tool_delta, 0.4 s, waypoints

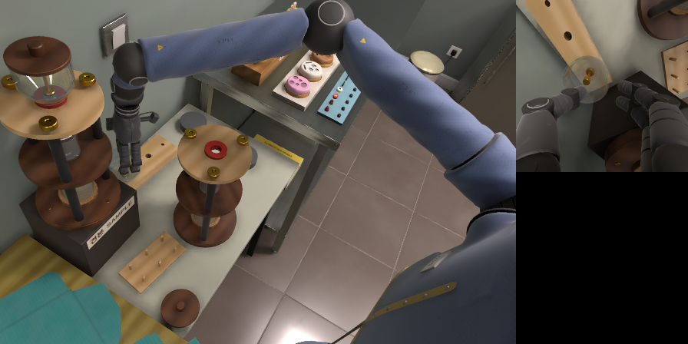R -218 908 728, -9 99 -5, 41 -1 -91, 51, tips 0 -38 177, 15 36 178, -15 36 178. Camera 1816, 14 77 62, 98 -18 0

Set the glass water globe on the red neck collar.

R501466499501500501557t500471500i500528500m500528500
